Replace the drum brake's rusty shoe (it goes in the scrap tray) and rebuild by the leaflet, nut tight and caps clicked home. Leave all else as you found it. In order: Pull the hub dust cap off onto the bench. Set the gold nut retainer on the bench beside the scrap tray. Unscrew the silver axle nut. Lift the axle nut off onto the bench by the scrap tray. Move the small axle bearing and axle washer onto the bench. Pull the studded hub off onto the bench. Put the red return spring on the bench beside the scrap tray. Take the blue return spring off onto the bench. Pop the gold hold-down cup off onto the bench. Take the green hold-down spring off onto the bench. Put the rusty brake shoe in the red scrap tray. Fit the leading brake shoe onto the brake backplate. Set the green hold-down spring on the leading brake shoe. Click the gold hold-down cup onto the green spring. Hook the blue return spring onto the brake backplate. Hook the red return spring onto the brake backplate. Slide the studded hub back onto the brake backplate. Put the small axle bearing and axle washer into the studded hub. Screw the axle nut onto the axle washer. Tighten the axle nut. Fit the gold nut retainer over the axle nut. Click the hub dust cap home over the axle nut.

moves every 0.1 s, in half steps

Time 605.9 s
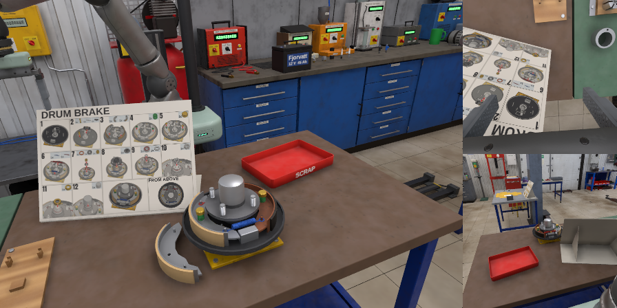C526 R375550419500600500407500463110e402483504

hold
R500494500
R500480500e500482500
R500464500e500464500
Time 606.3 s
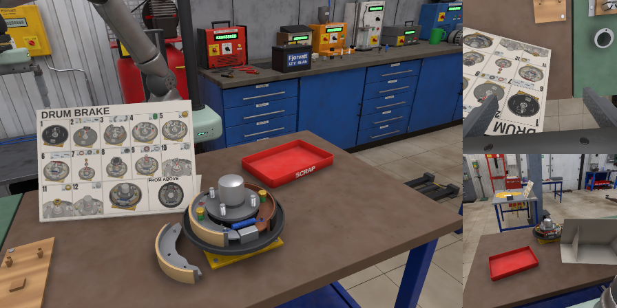C526 R375547419500600500407500463110e402481504

R500456500e500456500
R500454500e500458500
R500458500e500460500
R500470500e500460500
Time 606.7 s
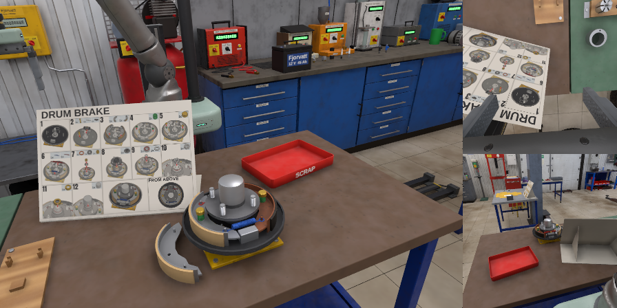C526 R375537419500600500407500463110e402472504

R500488500
hold
hold
hold
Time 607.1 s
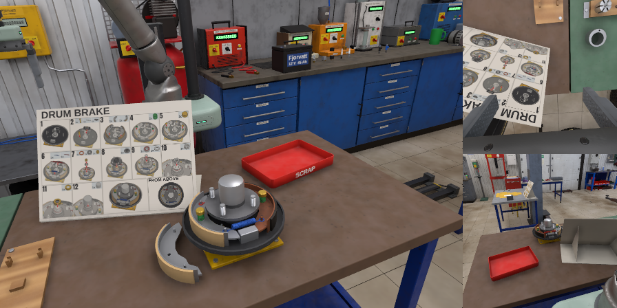C526 R375537419500600500407500463110e402469504

R500498500
R503500499500500500470
R511502498500506500500
R526506495500510500500
R547512488500512500500
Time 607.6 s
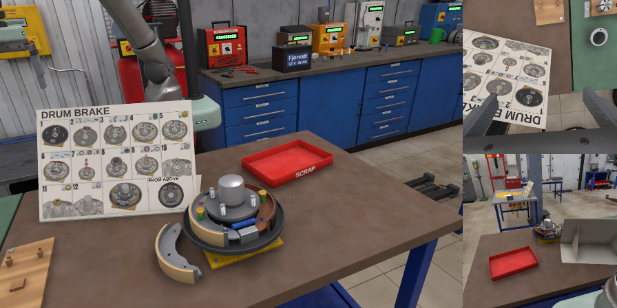C526 R378537418500600500406500467110e404469504

R568518483500512500500
R586524481500512500500
R596526478500514500500
R601528476500514500500
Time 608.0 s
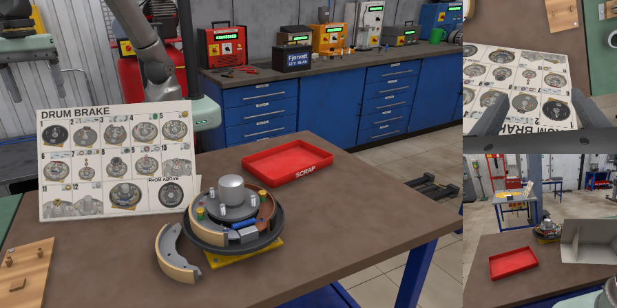C526 R396542414500600500403500477080e409468502

R601528476500512500500
R601528476500512500500
R601528476500512500500
R601530476501512498500
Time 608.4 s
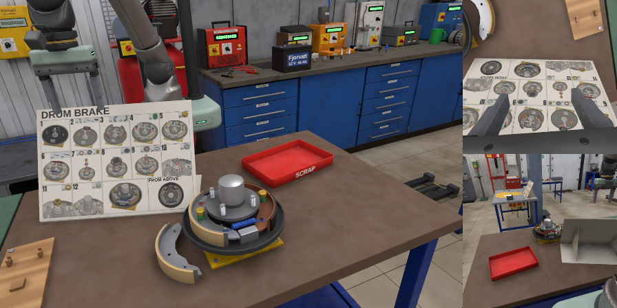C526 R418548408499600500401499486080e416470496

R601530476499512497500
R601528476498512499500
R601528476500512500500e528520464
R601530476500512500500e530524460
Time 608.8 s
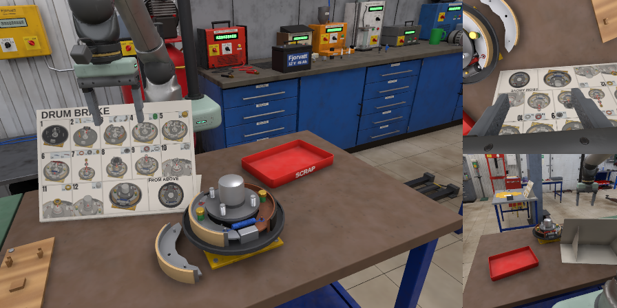C526 R441555403500600500400500496080e423474488

R598532477500512500500
R600530478498512499500
R601532476498512499500
R599534475500512500500
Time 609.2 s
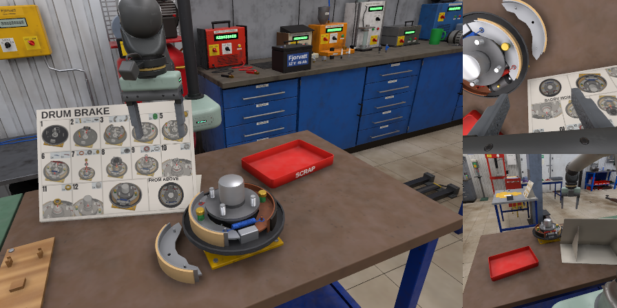C526 R463562398500600500400500506080e433480480

R599534475500512500500
R598534477498512499500
R596536478498512499500
R586534481500514500500
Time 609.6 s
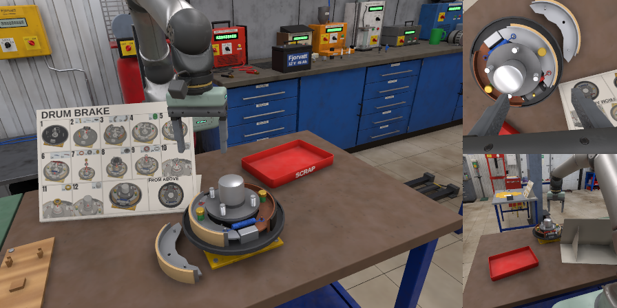C526 R485570392500600500401500515080e446491471

R570532483500512500500
R547528488499512497500
R526522493499512497500
R511510498
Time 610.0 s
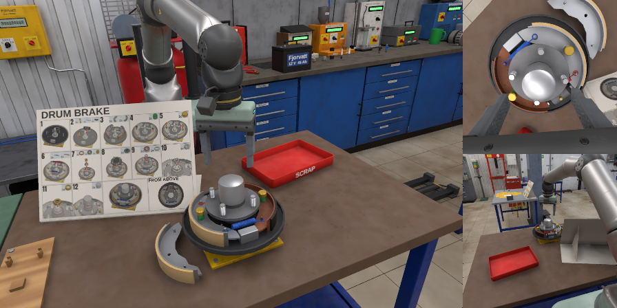C526 R496576390500600500403500525080e453499467

R504504500500502500500
hold
hold
R497510501
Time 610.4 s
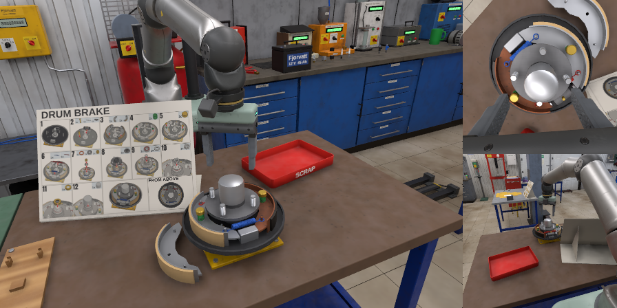C526 R497577390500600500403500526080e454499467

R496522500
R496530499
R498530499
R499532502
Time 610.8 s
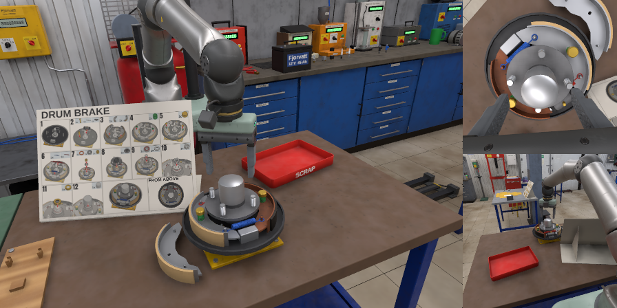C526 R496582390500600500403500526080e454501466

R499536502
R500538500
R500536500
R500522500
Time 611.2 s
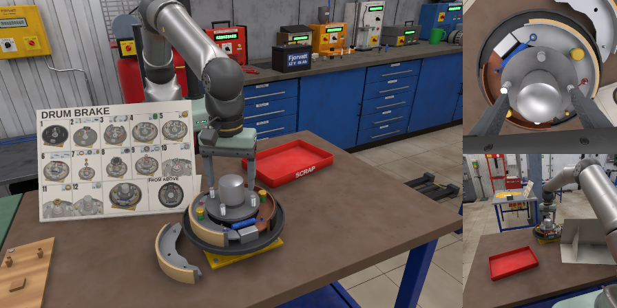C526 R496590390500600500403500526080e454503465

R500510500
hold
hold
R500500500498500499460
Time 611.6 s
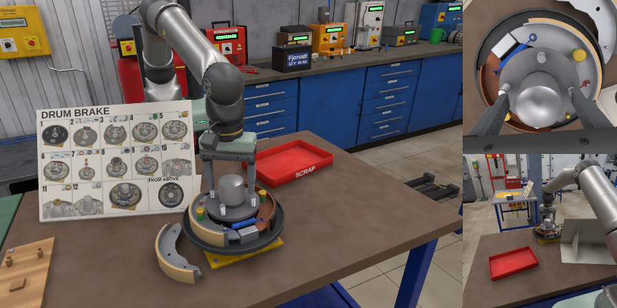C526 R496592390500600500403500526080e454504464

R500500500498500499460
R500500500500500500460
R498500499502500501490
R498500499500500500490
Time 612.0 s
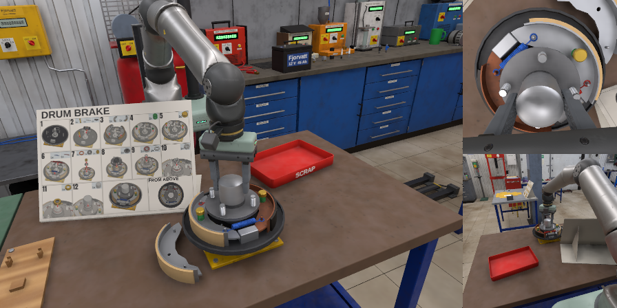C526 R496592390500600500403500526055e454503464

R498500499500500500490
hold
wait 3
R498494499
R498486499
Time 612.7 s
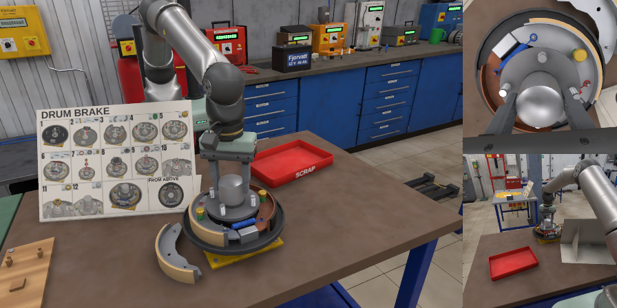C526 R496592390500600500403500525055e454503464

R498476499e493494502
R500464500e492490505
R500460500
R501452503
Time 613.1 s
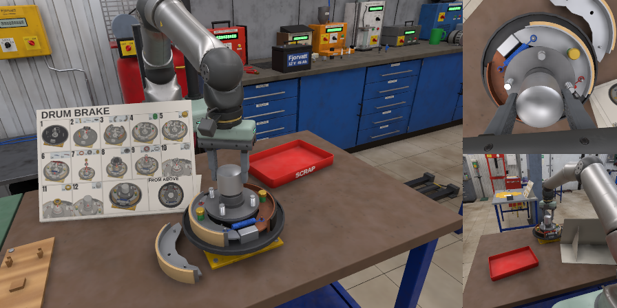C526 R496584389500600500403500526055e453501465

R503454514500508500500
R507466526500516500500
R512478549500518500500
R516492572500520500500
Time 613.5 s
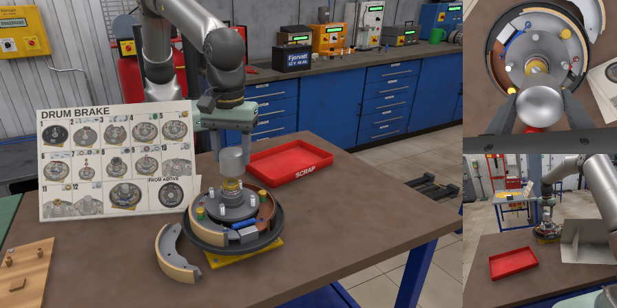C526 R498577398500600499407501537055e453494471

R518508588500522500500
R520524591502522501500
R518540588502520501500
R517554581500520500500
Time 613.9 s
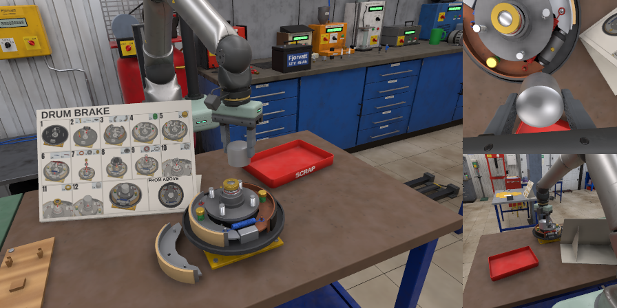C526 R502584418500600499414500551055e454483481

R515566569500520500500
R513576558502520501500
R508586541500520500500e521518489
R506590530500520500500
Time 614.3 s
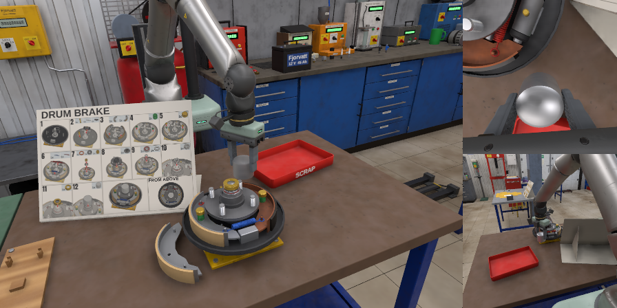C526 R504602429500600500423500564055e459484482

R504582518500522500500
R503568510500520500500
R500548504
R500530500500504500500
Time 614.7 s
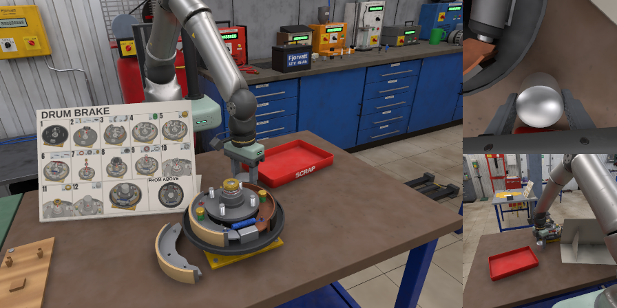C526 R505616431500600500431500573055e465490478

R500516500
R500508500500500500519
hold
hold
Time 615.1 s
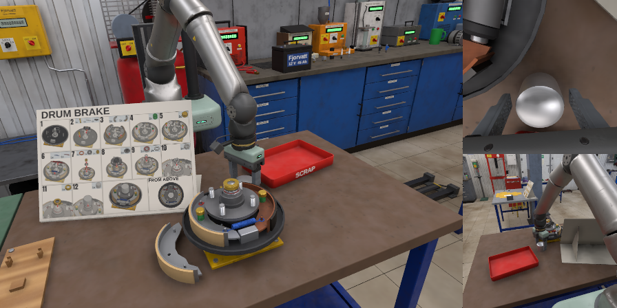C526 R505617431500600500432500573074e465492478

hold
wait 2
R500488500
R500474500
R500456500
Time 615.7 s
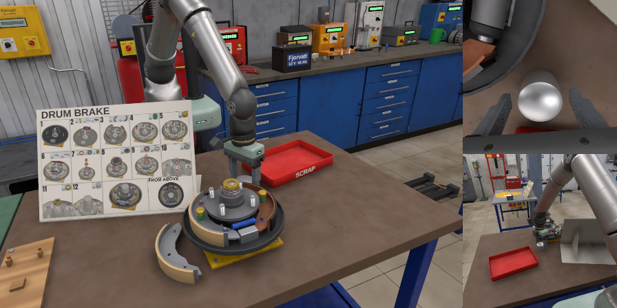C526 R505613431500600500432500573074e465490479

R500440496
R496426482500506500500
R492420463500510500472
R487426444500512500500
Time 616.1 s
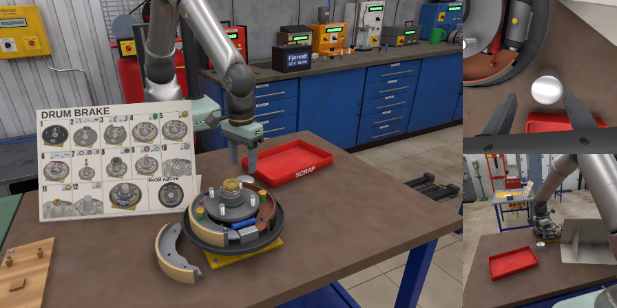C526 R504597425500600500435500576047e461484483

R485434431500512500500e480504486
R484444422500512500500
R482452416500512500500
R481460414500512500500
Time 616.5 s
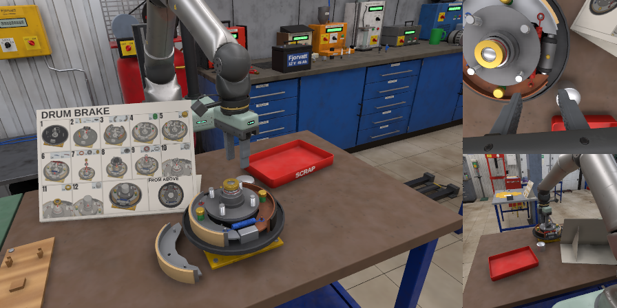C526 R500585407500600500443500582046e458487479

R481466414500512500500
R484478423500512500500
R486490435498512499500
R491504456498512499500
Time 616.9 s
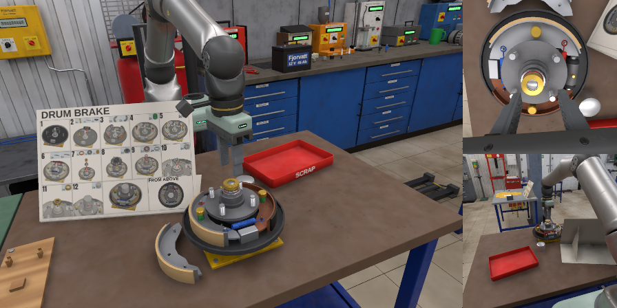C526 R496580392500600500451500587046e458496471

R496512477500512500500
R499510491
hold
hold
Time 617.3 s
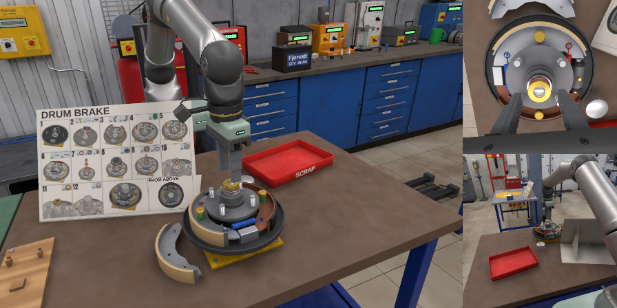C526 R496582390500600500454500589046e459500468

R501508498
R503516499
R502526501
R500530500
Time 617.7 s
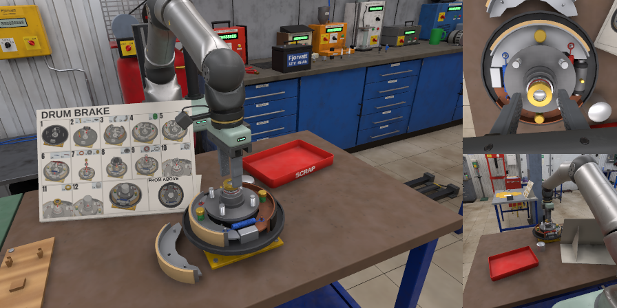C526 R496586390500600500454500589046e459501468

R498522499
R500510500
R500502500
R500502500498500499460
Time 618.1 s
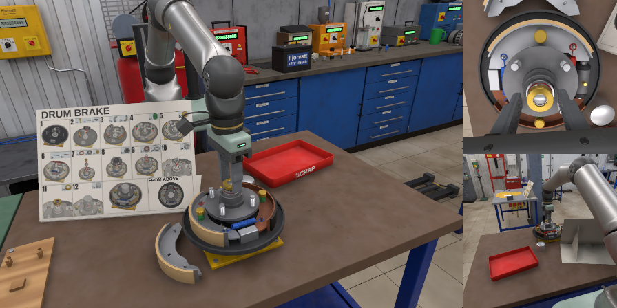C526 R496589390500600500454500589046e459502467

R500500500498500499460
R500498500500500500466
hold
hold
hold
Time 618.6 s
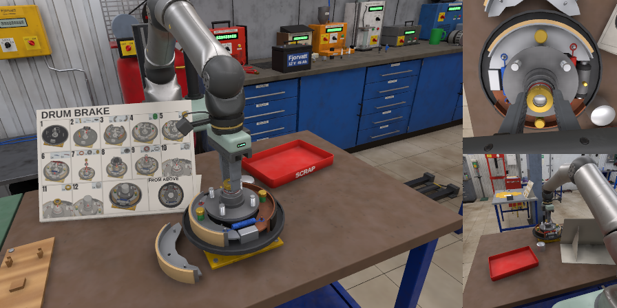C526 R496589390500600499454501589033e459501467

R500490500
R499478502
R503476516
R505482534
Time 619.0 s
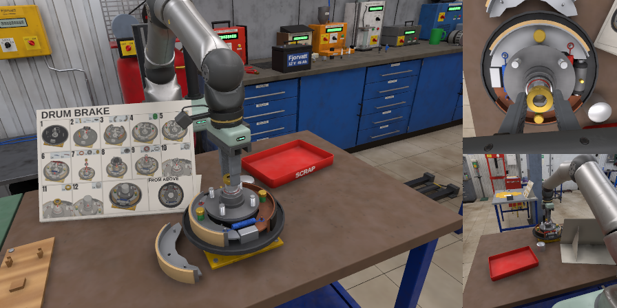C526 R496585391500600499454501589033e459499469

R506488558
R510492576
R513500592
R514508599e494446551
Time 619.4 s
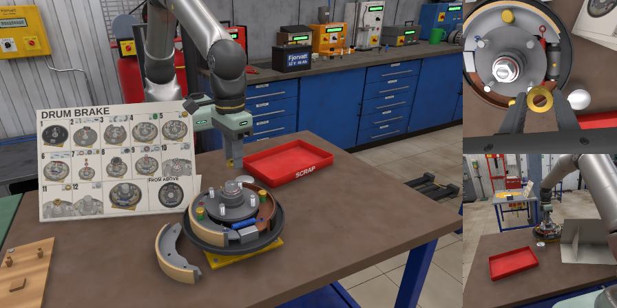C526 R499584407500600499454501589033e458487479

R512516600e493454547
R510522598502498501500
R513532597
R513542592
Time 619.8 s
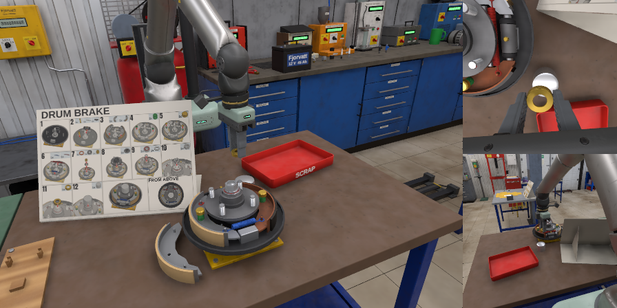C526 R501589429500600499454501589033e458478489

R510556583
R509566574
R507580560
R506586547
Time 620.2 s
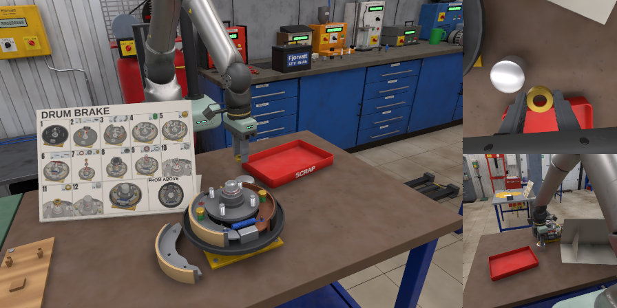C526 R503604446500600500454500589033e463478491

R505582527500498500500
R501570513
R502550507
R501532503
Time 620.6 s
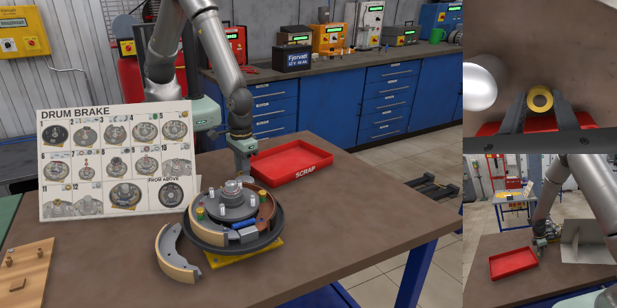C526 R504619450500600500453500588033e470485487

R500518500
R501508498498500499513
hold
hold
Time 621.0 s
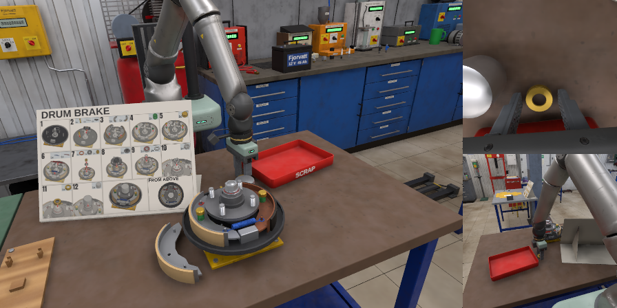C526 R504622450500600499453501588046e471487486

hold
hold
hold
R500488500
R498472499500502500500e483484506
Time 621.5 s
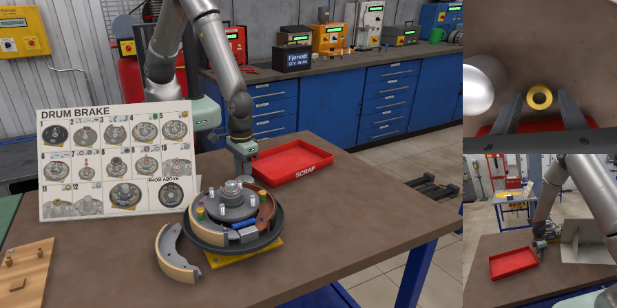C526 R504620450500600499453501588046e471486486

R498450495500510500500
R499432487502516501492
R497420469502520501500
R493416450500520500500
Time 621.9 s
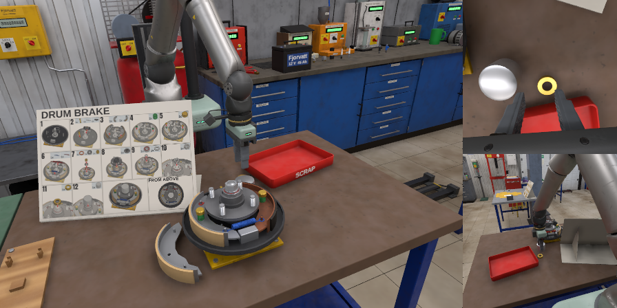C526 R503604445500600499465501594038e465479491

R492420435500520500500
R492430424500520500500
R490442413500522500500
R487450408500522500500
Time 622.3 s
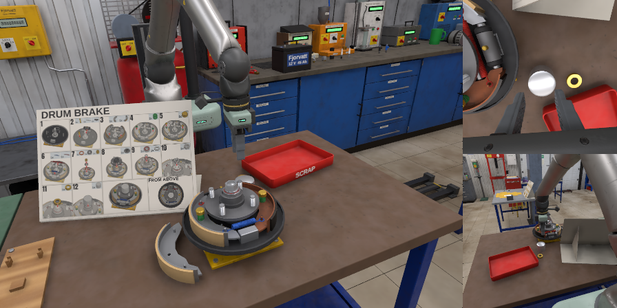C526 R501589427500600499480501598038e461478490

R487458403500520500500
R488466401500520500500
R488474400500520500500
R486480399498520499500e499554446
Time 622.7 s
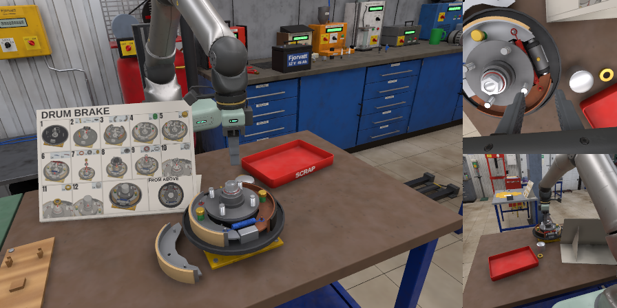C526 R498582405500600500496500600038e462486481

R489490410498520499500e498556448
R489500426500520500500
R494508449500520500500
R497514469498520499500
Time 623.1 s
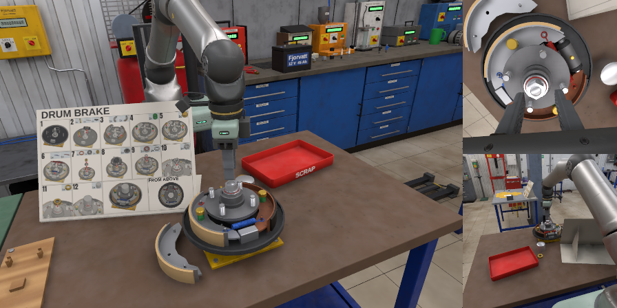C526 R496582390500600500511500599038e462498471

R499510487498512499500
hold
hold
hold
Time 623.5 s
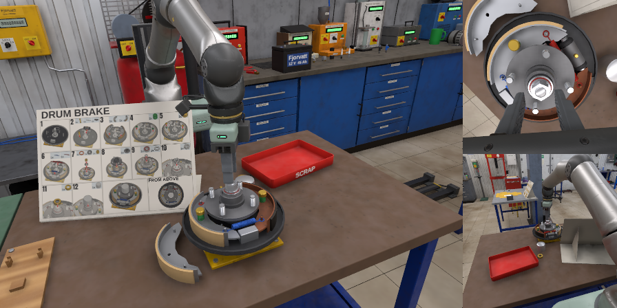C526 R496583390500600499515501599038e462500470

R502508501500498500500
R501516503
R499526502500498500500
R500530500
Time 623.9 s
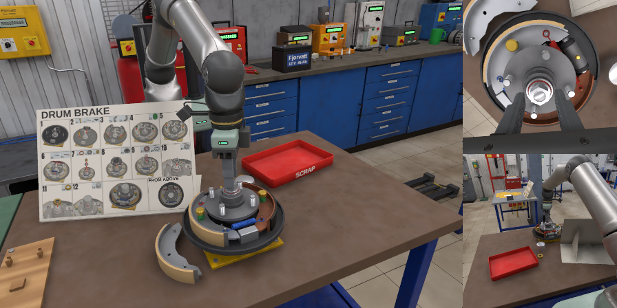C526 R496587390500600499513500599038e463501470

R500522500
R500510500
hold
hold
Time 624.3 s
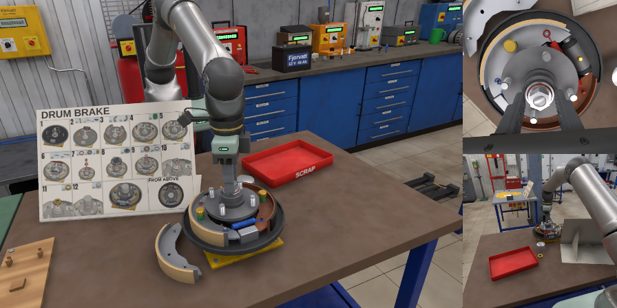C526 R496590390500600499513500599038e463502469

R500500500500500500462
hold
hold
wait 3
R500500500500464500500
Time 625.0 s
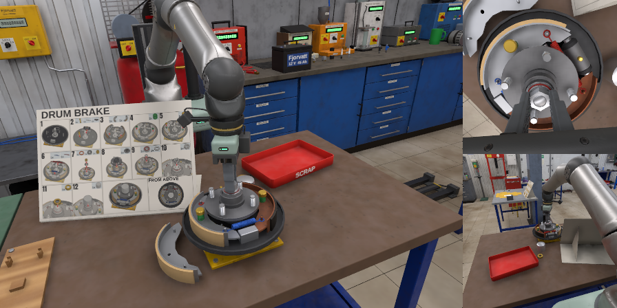C526 R496590390500600499513501599023e463502469

R500500500500426500500
R500500500502406501500
R500500500502396501500
R500500500500392500500
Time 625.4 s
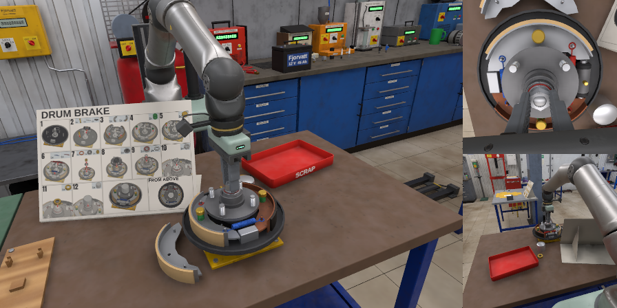C526 R496590390500600500448500586023e459502467

R500500500500392500500
R500500500500392500500
R500500500499394502500e474506488
R499500502499394502500
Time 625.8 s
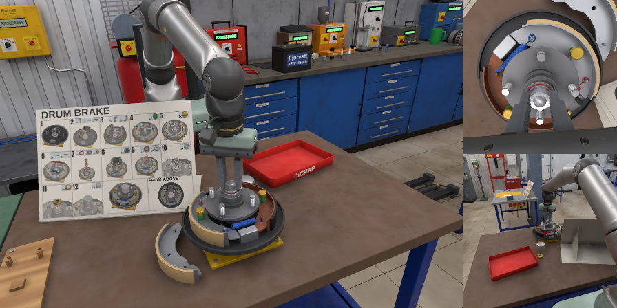C526 R496589390500600499402500520023e454503465

R499500502502392501500
R499500502502392501500
R499500502502392501500
R499500502500392500500
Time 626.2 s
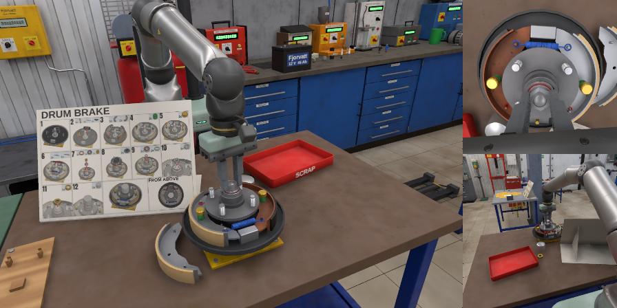C526 R496589390500600500419500441023e450505463

R499500502500392500500
R499500502500392500500
R499500502499392502500
R498500499499394502500e479514488
